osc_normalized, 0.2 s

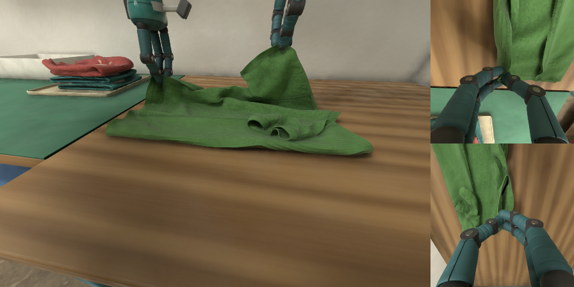R 511 -124 139, 0 0 -100, 99 -15 0, 0, tips 0 -5 146, 12 2 145, -12 5 147. L 550 129 69, -3 1 -100, -99 14 3, 0, tips 0 7 146, 12 -5 147, -12 -5 146. Base. Head 0 36. Camera 185 0 136, 81 0 -58, 0 -100 0

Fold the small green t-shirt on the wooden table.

[-0.001, -0.014, 0.045, 0.000, 0.000, 0.000, 1.00, 0.000, 0.000, 0.000, 0.000, 0.000, 0.000, 0.000, 0.000, 0.000, 0.007, 0.012, 0.039, 0.000, -0.012, 0.001, 1.00, 0.000, 0.000, 0.000, 0.000, 0.000, 0.000, 0.000, 0.000, 0.000, 0.000, 0.000, 0.000, 0.000, 0.000]
